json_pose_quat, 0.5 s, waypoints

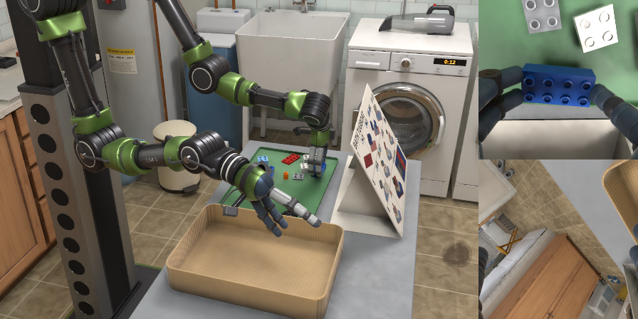R 677 -381 1058, 72 1 -69, -59 53 -60, 126, tips 0 -75 146, 12 74 147, -12 74 147. L 610 211 848, 0 0 -100, 8 100 0, 57, tips 0 37 145, 12 -38 146, -12 -38 146. Base. Camera 871 -1201 1676, -30 82 -49, 94 33 -3
{"right": {"position": [0.677, -0.381, 1.058], "rotation": [0.346, -0.447, 0.805, -0.183], "gripper": 0.126, "thumb": [0.000, -0.075, 0.146], "index": [0.012, 0.074, 0.147], "middle": [-0.012, 0.074, 0.147]}, "left": {"position": [0.610, 0.211, 0.848], "rotation": [0.000, -0.038, -0.999, 0.002], "gripper": 0.057, "thumb": [0.000, 0.037, 0.145], "index": [0.012, -0.038, 0.146], "middle": [-0.012, -0.038, 0.146]}, "base": [0.000, 0.000, 0.000]}

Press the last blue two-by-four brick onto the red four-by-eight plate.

{"right": {"position": [0.676, -0.382, 1.058]}, "left": {"position": [0.517, 0.142, 0.875], "rotation": [0.001, -0.417, -0.909, 0.002], "gripper": 0.043, "thumb": [0.000, 0.009, 0.137], "index": [0.012, -0.015, 0.141], "middle": [-0.012, -0.015, 0.141]}}
